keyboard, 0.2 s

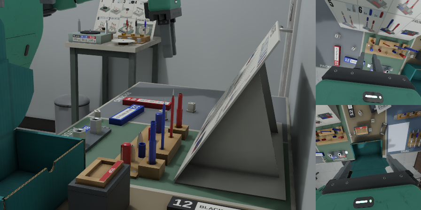R -170 18 527, 0 100 0, -25 0 -97, 110. L 32 140 905, 14 99 -3, -27 1 -96, 24. Camera 1156, 1 28 96, 100 -4 0

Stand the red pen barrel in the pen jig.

L> d15 f36 s14 e1 l2
